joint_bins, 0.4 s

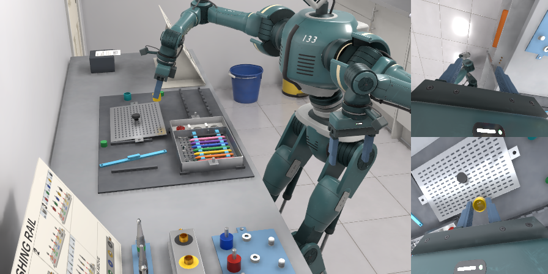R joints 104 66 -107 112 -103 80 -102, 468 -341 106, 25 -15 -96, -52 -86 0, 29. L joints 135 100 -115 122 -86 111 -86, 293 442 173, 0 0 -100, 94 -34 0, 75. Torso joints 392. Base. Camera 1119 1200 785, -43 -78 -46, -87 49 -1

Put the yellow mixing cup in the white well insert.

130 98 128 164 128 134 172 58 128 128 129 128 129 129 128 174 127 128 128 128
